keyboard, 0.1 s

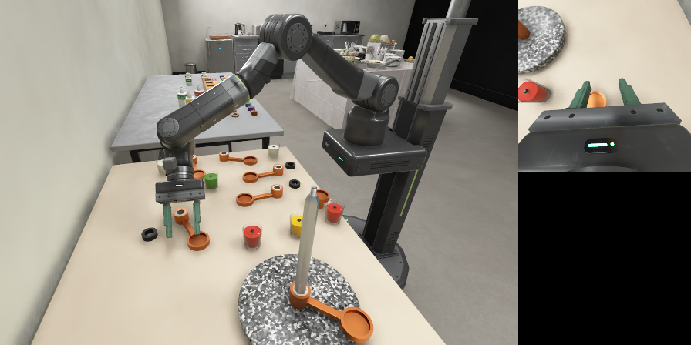R -178 439 459, 12 71 -69, -99 0 -17, 53. Camera 502, 0 51 86, 100 0 0

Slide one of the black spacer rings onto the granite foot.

> a21 f2 w10 e1 z3
